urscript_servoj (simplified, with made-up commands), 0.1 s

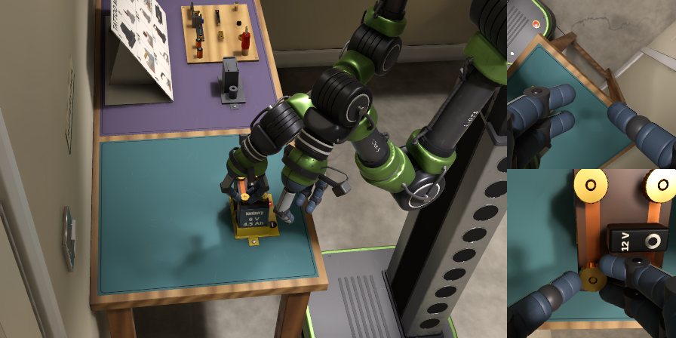R joints -42 10 86 -26 -64 -138, 484 80 128, 0 0 -100, -100 -8 0, 12, tips 0 -16 144, 12 14 145, -12 13 145. L joints 15 11 139 -17 -111 -167, 440 349 413, 0 0 -100, 77 64 0, 25, tips 0 21 145, 12 -21 147, -12 -20 147. Torso joints 829. Base. Camera 677 1079 1365, -14 -65 -75, -99 14 6
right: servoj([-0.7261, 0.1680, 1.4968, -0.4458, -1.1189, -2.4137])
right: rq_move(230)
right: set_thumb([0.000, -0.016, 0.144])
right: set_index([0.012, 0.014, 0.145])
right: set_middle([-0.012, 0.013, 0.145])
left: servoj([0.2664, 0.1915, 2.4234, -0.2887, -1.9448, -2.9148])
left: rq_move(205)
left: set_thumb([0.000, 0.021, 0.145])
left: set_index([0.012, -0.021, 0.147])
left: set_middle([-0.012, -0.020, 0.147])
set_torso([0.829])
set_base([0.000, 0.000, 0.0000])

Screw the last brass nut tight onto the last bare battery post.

right: servoj([-0.7612, 0.2129, 1.4374, -0.6109, -1.2904, -2.0563])
right: rq_move(255)
right: set_thumb([0.000, -0.002, 0.138])
right: set_index([0.012, 0.001, 0.140])
right: set_middle([-0.012, 0.001, 0.140])
left: set_thumb([0.000, 0.021, 0.146])
left: set_index([0.012, -0.020, 0.147])
